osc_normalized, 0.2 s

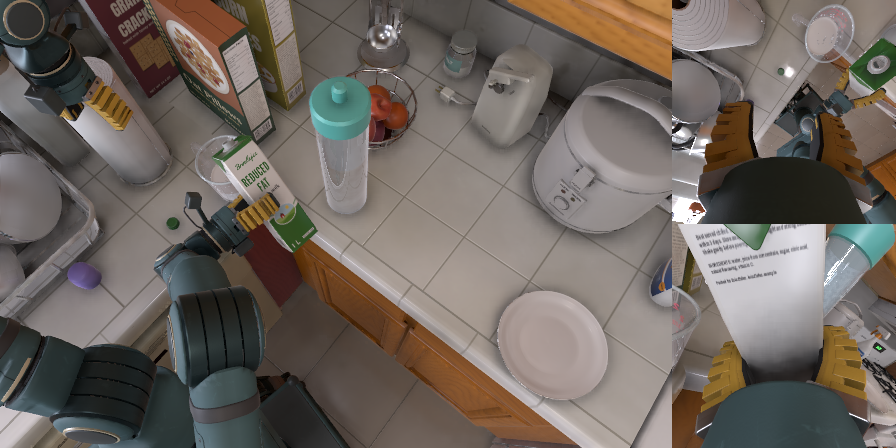R 422 336 1088, 100 8 0, 5 -73 68, 63. L 280 510 1293, 0 0 -100, 57 -82 0, 60. Camera 310 -79 1845, 22 34 -91, 77 -63 -5

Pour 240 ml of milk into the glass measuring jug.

[0.026, -0.168, 0.031, 0.229, 0.003, -0.017, -0.22, 0.000, 0.000, 0.000, 0.000, 0.000, 0.000, -0.34]
